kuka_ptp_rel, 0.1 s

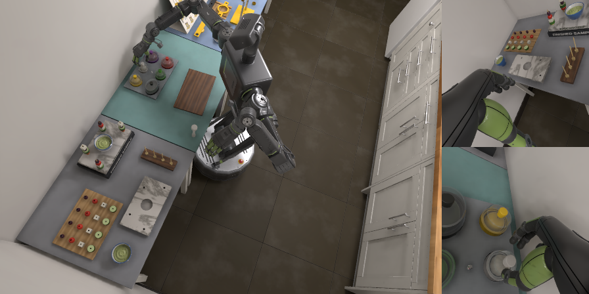R joints 83 78 -100 94 93 -36 -8, 493 -415 95, 1 2 -100, 94 35 1, 43, tips 15 18 124, 24 76 125, 6 75 125, -10 41 61, -22 40 56. L joints 109 93 -57 133 -84 105 -131, 292 367 387, 0 -1 -100, -98 -19 0, 96, tips 15 12 123, 21 -106 124, 4 -106 125, -13 -107 122, -28 -104 102. Torso joints 431. Base. Camera 605 849 1593, -24 -35 -91, -94 32 12

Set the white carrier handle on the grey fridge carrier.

R: PTP_REL {A1 0.16, A2 0.13, A3 0.42, A4 3.52, A5 -2.60, A6 -0.69, A7 2.85}
R: GRIP(42.7)
R: SET_little({little_x -0.1, little_y -0.3, little_z 1.3})
